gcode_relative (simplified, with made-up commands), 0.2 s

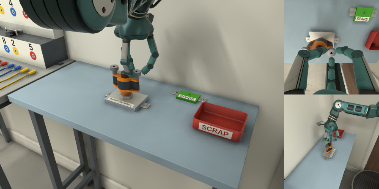R 486 197 116, -1 -5 -100, -28 -96 5, 29, tips 0 -24 152, 19 11 152, -19 11 152. Base. Camera 54 -204 393, 64 56 -52, 66 -76 -1

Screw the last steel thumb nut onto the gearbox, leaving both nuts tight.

G91 G1 X-0.2 Y0.3 Z-0.3 A-0.1 B-0.1 C25.0 S34.0
M100 (thumb) 0.0 0.9 0.2
